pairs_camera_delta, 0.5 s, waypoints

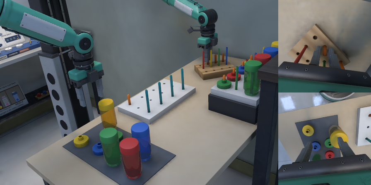R -167 20 1031, 12 88 45, 68 -40 61, 70. L 346 -170 1471, 11 88 46, 68 -41 61, 22. Base. Camera 626, -11 -88 -46

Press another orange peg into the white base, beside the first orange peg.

R: position x=+0 y=+0 z=+0 rotation rx=+0.3 ry=+0.0 rz=+0.0 | L: position x=+0 y=-1 z=-1 rotation rx=+0.0 ry=+0.3 rz=-0.6 grip=-22 | base forward=+0 left=-1 turn_left=+0.0
